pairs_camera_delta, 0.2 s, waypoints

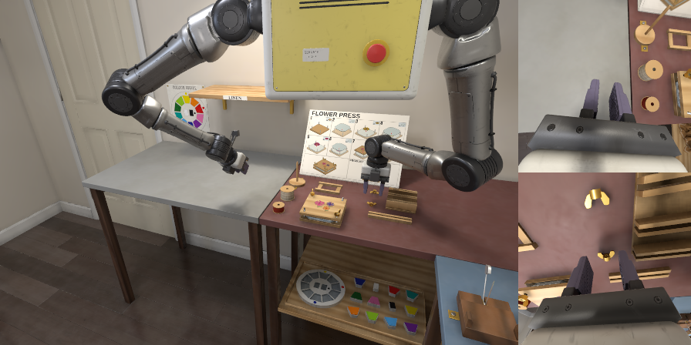R 423 64 1161, 4 90 43, 92 13 -37, 43. L -65 -17 1192, 40 36 84, 85 19 -49, 20. Base. Camera 633, -5 -90 -43

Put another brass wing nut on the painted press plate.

R: position x=+2 y=+27 z=+13 rotation rx=+0.0 ry=+0.9 rz=+0.4 | L: position x=+0 y=+0 z=+0 rotation rx=+0.0 ry=+0.0 rz=-0.2 | base forward=+0 left=+0 turn_left=+0.0
